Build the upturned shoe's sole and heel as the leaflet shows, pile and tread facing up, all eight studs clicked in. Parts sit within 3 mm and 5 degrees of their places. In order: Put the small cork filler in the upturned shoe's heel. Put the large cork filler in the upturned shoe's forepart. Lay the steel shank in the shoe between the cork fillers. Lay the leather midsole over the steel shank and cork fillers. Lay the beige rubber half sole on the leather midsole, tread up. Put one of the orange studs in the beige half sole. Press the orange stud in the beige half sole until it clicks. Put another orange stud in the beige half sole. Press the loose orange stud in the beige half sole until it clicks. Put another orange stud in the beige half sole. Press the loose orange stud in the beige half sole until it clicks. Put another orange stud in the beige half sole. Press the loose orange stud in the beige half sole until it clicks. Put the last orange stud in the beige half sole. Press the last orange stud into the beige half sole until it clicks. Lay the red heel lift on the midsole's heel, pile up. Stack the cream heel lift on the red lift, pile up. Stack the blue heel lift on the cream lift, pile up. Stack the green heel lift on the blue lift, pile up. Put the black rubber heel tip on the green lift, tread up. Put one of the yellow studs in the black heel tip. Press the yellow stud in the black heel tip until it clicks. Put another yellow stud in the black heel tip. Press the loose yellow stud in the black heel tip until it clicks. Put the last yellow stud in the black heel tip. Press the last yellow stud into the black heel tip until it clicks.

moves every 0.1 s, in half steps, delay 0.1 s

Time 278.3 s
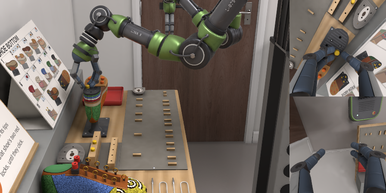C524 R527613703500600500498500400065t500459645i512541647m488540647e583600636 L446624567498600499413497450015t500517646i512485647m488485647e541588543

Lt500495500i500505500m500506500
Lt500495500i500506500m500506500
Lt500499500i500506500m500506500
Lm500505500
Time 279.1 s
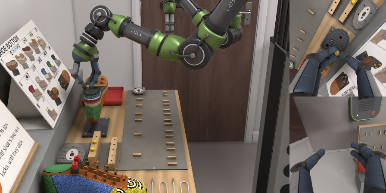C524 R527613703500600500498500400065t500459645i512541647m488540647e583600636 L446624567498600499413497450003t500512645i512489647m488493647e541588543

L501496499m500503499
L501494499t500495498i500506498
hold
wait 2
Lt500496499m500501499
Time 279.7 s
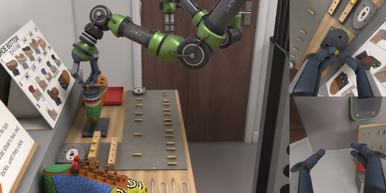C524 R527613703500600500498500400065t500459645i512541647m488540647e583600636 L446624566498600499413497450001t500510645i512489647m488494647e541588543

Lt500497499
Li500506498
Lt500498499i500504498
Lt500499500i500501500
Lt500501500i500499500m500499500
Lt500502500i500497500m500497500
Lt500504500i500496500m500496500
Lt500505500i500495500m500495500
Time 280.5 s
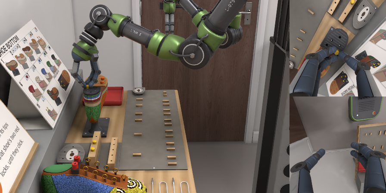C524 R527613702500600500498500400065t500459645i512541647m488540647e583600636 L446624566498600499413497450002t500511645i512488647m488494646e541588543

Lt500505500i500494500m500492501
L503498497i500498500
Lt500502500m500495501
hold
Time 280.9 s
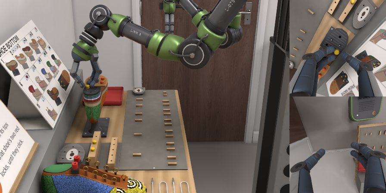C524 R527613703500600500498500400065t500459645i512541647m488540647e583600636 L446624567498600499413497450014t500516645i512483647m488486646e541588543

hold
Lm500499500
L503494497
L504474490500502500500
L509456475
L515458441501504499500
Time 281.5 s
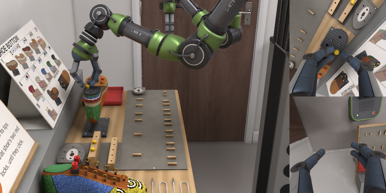C524 R527613703500600500498500400065t500459645i512541647m488540647e583600636 L446623566498600499413497450015t500516646i512484647m488485647e541588543

L524472407503506497500
L530490382501508496500
L533500370501510496500
L532510369501510496500
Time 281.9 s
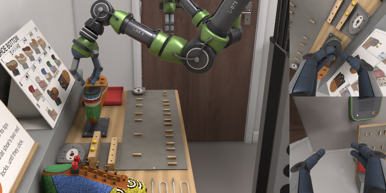C524 R527613703500600499498499400065t500459645i512541647m488540647e583600636 L449617555499600500412499453015t500516646i512484647m488485647e544590538

L530522373501510496500
L524552393501510496500
L518582415501510496500
L511608442501508496500
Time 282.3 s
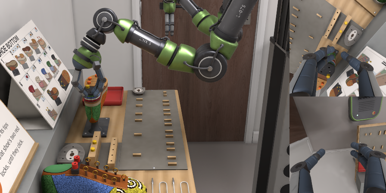C524 R527613702500600500498500400065t500459645i512541647m488540647e583600636 L454621535501600501409501458015t500516646i512484647m488485647e550594530

L506620461
L503624475501504499500
L503620483501504499500
L502602490
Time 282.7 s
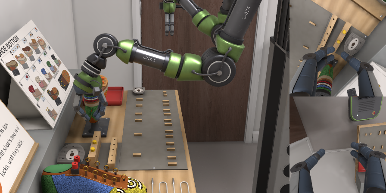C524 R527613702500600500498500400065t500459645i512541647m488540647e583600636 L455639527503600502408504461015t500516646i512484647m488485647e555596527

L503576494
L501546499
hold
hold
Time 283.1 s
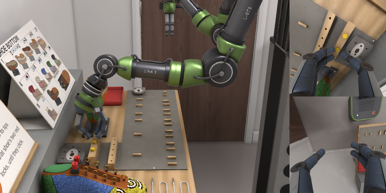C524 R527613702500600500498500400065t500459645i512541647m488540647e583600636 L455653526504600502407505463015t500516646i512484647m488485647e555596526

hold
hold
L501506499
L503514497
L503522497
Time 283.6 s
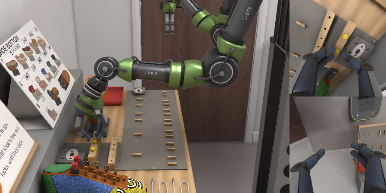C524 R527613702500600500498500400065t500459645i512541647m488540647e583600636 L455654526504600502407505463015t500516646i512484647m488485647e556596527

L503522497499502501500
L503516497
L501508499
L501504499500500500500
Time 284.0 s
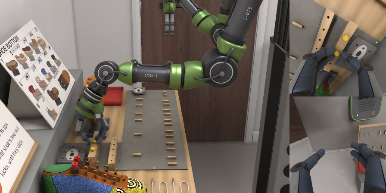C524 R527613702500600500498500400065t500459645i512541647m488540647e583600636 L455658526504600502407504463015t500516646i512484647m488484646e556596526

hold
hold
hold
Lt500495500i500506499m500504500
hold
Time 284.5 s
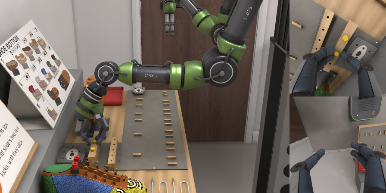C524 R527613702500600500498500400065t500459645i512541647m488540647e583600636 L455658526504600502407504463015t500516646i512484647m488484646e555596526

Lt500495500i500506500
Lt500495500i500501500m500505500
Lt500495500m500505500
Lt500500499i500500499m500505500
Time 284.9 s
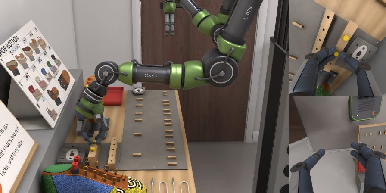C524 R527613703500600500498500400065t500459645i512541647m488540647e583600636 L455658526504600502407504463008t500511646i512488647m488486646e555596526

Lt500501499m500505500
Lm500505500
Lm500506500
L501504499
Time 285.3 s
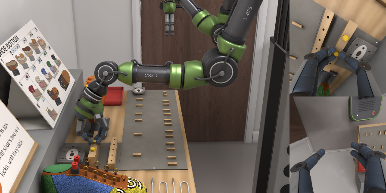C524 R527613703500600500498500400065t500459645i512541647m488540647e583600636 L455657526504600502407504463007t500512645i512487647m488488647e555596526

Lm500506499
Lm500507499
Lt500498500i500502500m500503499
Lt500496498i500503499m500504498
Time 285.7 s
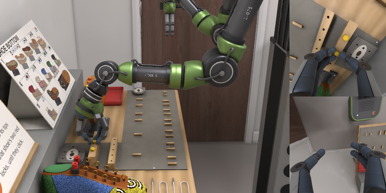C524 R527613703500600500498500400065t500459645i512541647m488540647e583600636 L455657526504600502407504463006t500512645i512487647m488490647e555596526

L501502499
L501498499t500496499
L501492499t500497499
L504482499m500504499
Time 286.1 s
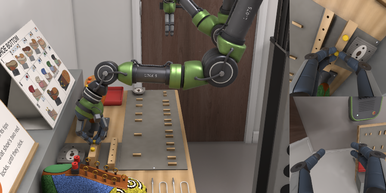C524 R527613702500600500498500400065t500459645i512541647m488540647e583600636 L455657526504600502407504463004t500511645i512489646m488491646e555596526

L504480499t500498499
L503484500
L503492500
Lm500503499
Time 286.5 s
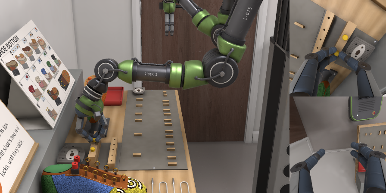C524 R527613702500600500498500400065t500459645i512541647m488540647e583600636 L455655526504600502407504463004t500511645i512489646m488491647e556596526

hold
hold
L501480499
L501462499
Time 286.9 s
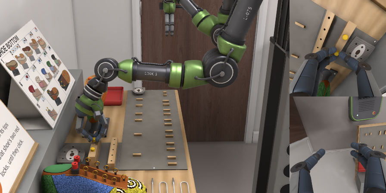C524 R527613702500600500498500400065t500459645i512541647m488540647e583600636 L455655526504600502407504463004t500511645i512489646m488491647e556596526

L501444499
L503436500
L503420500
L501400499
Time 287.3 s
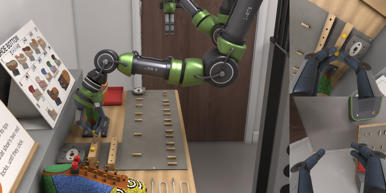C524 R527613702500600500498500400065t500459645i512541647m488540647e583600636 L455647526504600502407504463004t500511645i512489646m488491647e556596526

L501382499
L503372500
L503368503
L501368513500498500500t500497499
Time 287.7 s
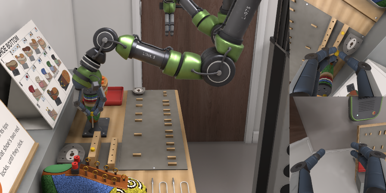C524 R527613702500600500498500400065t500459645i512541647m488540647e583600636 L455629526503600502407504463004t500511645i512489646m488491647e554595527

L497380537500496500500
L495398566501492499500
L490432596500488497500
L487462616500484497500
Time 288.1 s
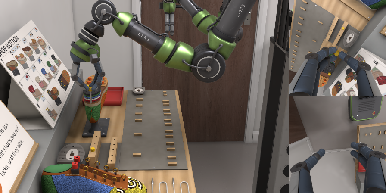C524 R527613702500600500498500400065t500459645i512541647m488540647e583600636 L454610532503600502408504461004t500511645i512489646m488491647e547592529

L485486626499484499500
L485500620500484500500
L490516593500488500500
L495526558
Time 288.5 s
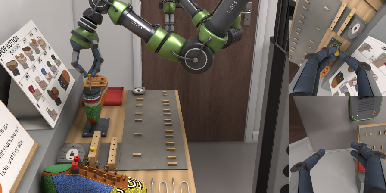C524 R527613703500600500498500400065t500459645i512541647m488540647e583600636 L451607551504600502412504453004t500511645i512489646m488491647e540589536

L500526528
L501514510501498501500
hold
hold
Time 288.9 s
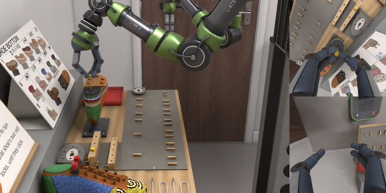C524 R527613703500600500498500400065t500459645i512541647m488540647e583600636 L451611557504600502413504450004t500511645i512489646m488491647e540588540

hold
L501502499
L500504500
hold
L501504501
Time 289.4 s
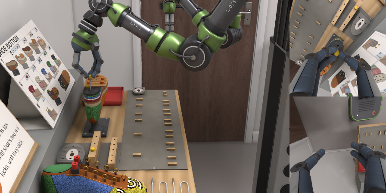C524 R527613703500600500498500400065t500459645i512541647m488540647e583600636 L451611557503600502413504450004t500511645i512489646m488491647e540588540

L503506500
L503508500
L503510497
L503508497
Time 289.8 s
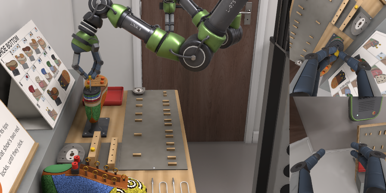C524 R527613703500600500498500400065t500459645i512541647m488540647e583600636 L450613557503600502413504450004t500511645i512489646m488491647e540588540

L503506497
hold
hold
hold
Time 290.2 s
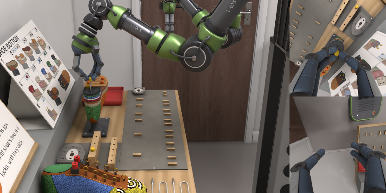C524 R527613703500600500498500400065t500459645i512541647m488540647e583600636 L450614557503600502413504450004t500511645i512489646m488491647e541588539

L501508499
L501516496
L501526496
L503528494
L501530496
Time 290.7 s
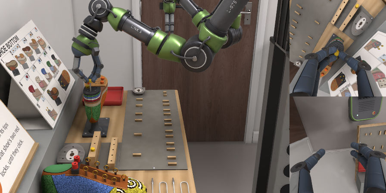C524 R527613703500600500498500400065t500459645i512541647m488540647e583600636 L450616557503600502413504450004t500511645i512489646m488491647e541589539

L501530496
L501530499
L501530499
hold
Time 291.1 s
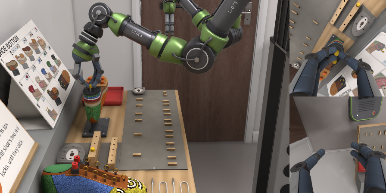C524 R527613703500600500498500400065t500459645i512541647m488540647e583600636 L450621557504600502413504450004t500511645i512489646m488491647e542589539

hold
L503502497
hold
hold
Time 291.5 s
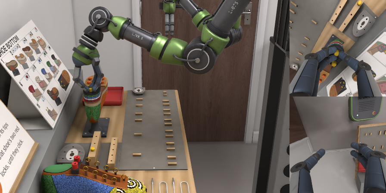C524 R527613703500600500498500400065t500459645i512541647m488540647e583600636 L450624557503600502413504450004t500511645i512489646m488491647e543590538

hold
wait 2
L504500496
hold
hold
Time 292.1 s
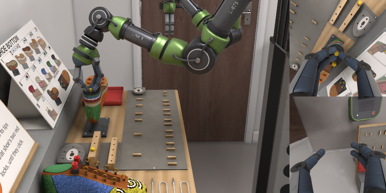C524 R527613703500600500498500400065t500459645i512541647m488540647e583600636 L450624557503600502413504450003t500511645i512489646m488491647e543590538

hold
Lt500499499m500502499
L503498497t500501500i500498500m500499499
Lt500505501i500496501m500495500
Lt500505501i500495501m500494500
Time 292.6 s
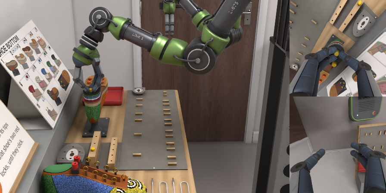C524 R527613703500600500498500400065t500459645i512541647m488540647e583600636 L450624557503600502413504450004t500511645i512489646m488491646e543590538

Lt500505501m500494501
Lm500496500
Lt500501500m500499500
L501494499
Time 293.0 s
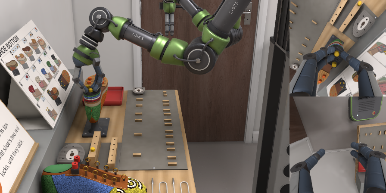C524 R527613702500600500498500400065t500459645i512541647m488540647e583600636 L450624557503600502413504450015t500517646i512485647m488484647e543590538

L504488501
L507478504
L515476510
L528480515
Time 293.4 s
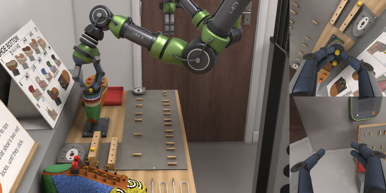C524 R527613703500600500498500400065t500459645i512541647m488540647e583600636 L451622557503600502413504450015t500517646i512484647m488484647e543590538

L531492515
L524502510
L513510504
L504516501
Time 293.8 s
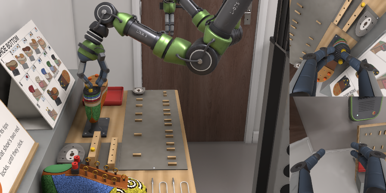C524 R527613703500600500498500400065t500459645i512541647m488540647e583600636 L455621559503600502413504450015t500517646i512484647m488484647e545591539

L501520499
L503522500
L504524499
hold
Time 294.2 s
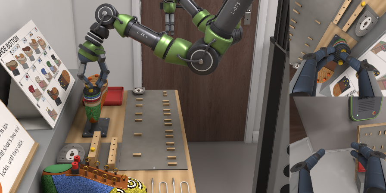C524 R527613702500600500498500400065t500459645i512541647m488540647e583600636 L454622559502600502413503450013t500515644i512484647m488484647e546591539

L506514500t500503502
L506500500t500504502
L501492499t500505503
L493488493
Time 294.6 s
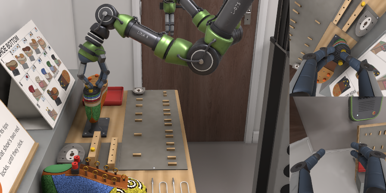C524 R527613702500600500498500400065t500459645i512541647m488540647e583600636 L454622559502600502413503450014t500515645i512484647m488484647e546591539

L482490487t500504502
L478496483
L480506486t500499499
L489522491t500498499
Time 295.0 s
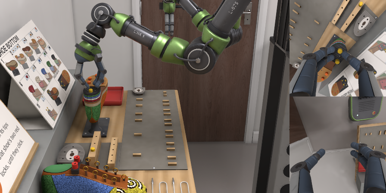C524 R527613703500600500498500400065t500459645i512541647m488540647e583600636 L452621558504600502413504450017t500519647i512484647m488484647e544590539

L496526496
L500520497
hold
hold
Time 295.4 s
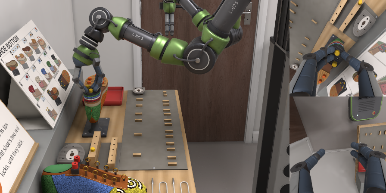C524 R527613703500600500498500400065t500459645i512541647m488540647e583600636 L450624557503600502413504450015t500517646i512484647m488484647e543590539

hold
Lt500495500i500505500m500505500
hold
Lt500495500i500506500m500505500
Lt500494500i500506500m500505500
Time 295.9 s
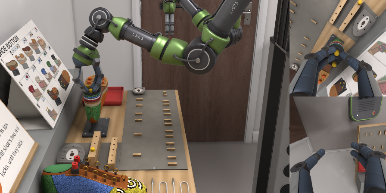C524 R527613702500600500498500400065t500459645i512541647m488540647e583600636 L450624557503600502413504450008t500513646i512488647m488488647e543590539

L504502499i500501500m500505500
Lt500494500m500505500
Lt500497499i500503499m500502499
Lt500495497i500507498m500504498
hold
L504500499i500505498
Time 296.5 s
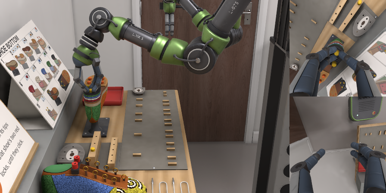C524 R527613702500600500498500400065t500459645i512541647m488540647e583600636 L450624557503600502413504450004t500511646i512490647m488491647e543590538

L504498499
L504496499
L504494499i500503499m500502499
hold
hold
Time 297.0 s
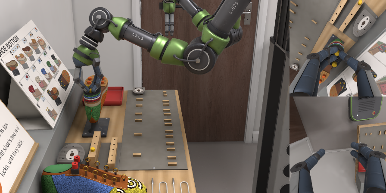C524 R527613703500600500498500400065t500459645i512541647m488540647e583600636 L450624557503600502413504450003t500511646i512491647m488491647e543590538

Li500502499
Lm500503499
L501498499i500503499
Lm500502499
Lt500498499i500499500m500499500
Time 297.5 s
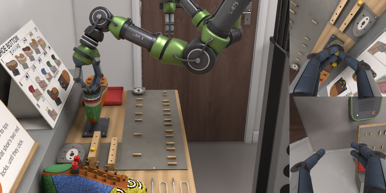C524 R527613702500600500498500400065t500459645i512541647m488540647e583600636 L450624557503600502413504450000t500510645i512493646m488493646e543590538

Lt500503500i500494500m500495500
Lt500506501i500492501m500492501
Lt500507501i500492501m500492501
hold
Lt500502500m500498500
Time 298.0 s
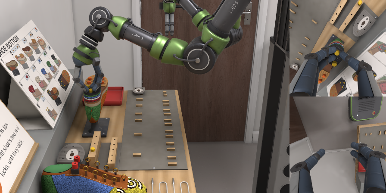C524 R527613703500600500498500400065t500459645i512541647m488540647e583600636 L450624557503600502413504450010t500515646i512487647m488487647e543590539

hold
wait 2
L503494497
L503474489
L505456473500502500500
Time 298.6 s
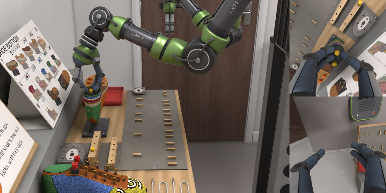C524 R527613703500600500498500400065t500459645i512541647m488540647e583600636 L450623557503600502413504450015t500516646i512484647m488485647e543590539

L510456438500504500500
L514472405500508500500
L518490377500508500500
L518500366500510500500
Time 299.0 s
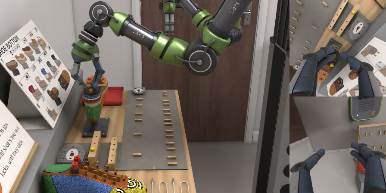C524 R527613703500600500498500400065t500459645i512541647m488540647e583600636 L452618548504600502412504453015t500516646i512484647m488485647e544590536

L518508363500510500500
L518520369500510500500
L515548389500510500500
L511578411500508500500
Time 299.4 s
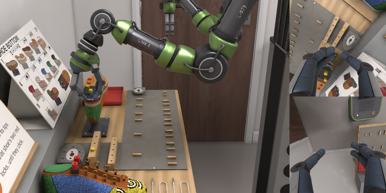C524 R527613702500600500498500400065t500459645i512541647m488540647e583600636 L454619526504600502410504457015t500516646i512484647m488485647e548593528

L507606438500508500500
L504620458
L505628473499506501500
L503622483499504501500
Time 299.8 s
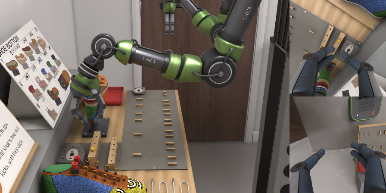C524 R527613702500600500498500400065t500459645i512541647m488540647e583600636 L455636516504600502408505461015t500516646i512484647m488485647e553595524

L504604490
L503578494
L503546497
L501522499
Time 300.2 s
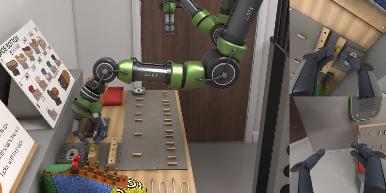C524 R527613702500600500498500400065t500459645i512541647m488540647e583600636 L455652514504600502407505463015t500516646i512484647m488485647e556596524

hold
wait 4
L501498501
hold
hold
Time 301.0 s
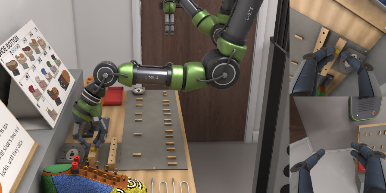C524 R527613702500600500498500400065t500459645i512541647m488540647e583600636 L455654514504600502407504463015t500516646i512484647m488485647e556596524

hold
L503508500
L501516499
L501522499
L501522499
